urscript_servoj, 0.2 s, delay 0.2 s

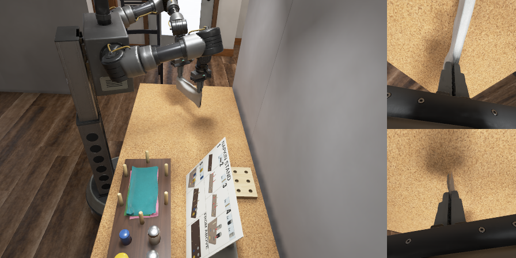R joints 107 15 -113 104 -68 12 73, 497 -114 217, 0 0 -100, -96 -28 0, 2. L joints 108 11 -110 115 -68 9 118, 442 81 218, 0 0 -100, -96 -28 0, 2. Torso joints 794. Base. Camera 33 -1201 934, 29 70 -65, 94 -33 6
servoj([1.8732, 0.2532, -1.9668, 1.8237, -1.1955, 0.2088, 1.2706]) # right
rq_move(249) # right
servoj([1.8816, 0.1932, -1.9216, 2.0011, -1.1792, 0.1610, 2.0657]) # left
rq_move(250) # left
set_torso([0.794])
set_base([0.000, 0.000, 0.0000])

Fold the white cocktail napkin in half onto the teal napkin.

servoj([1.9094, 0.2912, -1.9600, 1.8933, -1.2069, 0.2217, 1.2051]) # right
rq_move(252) # right
servoj([1.8987, 0.1504, -1.8636, 2.0761, -1.1968, 0.1736, 2.2799]) # left
rq_move(254) # left
set_base([0.000, 0.000, 0.0003])
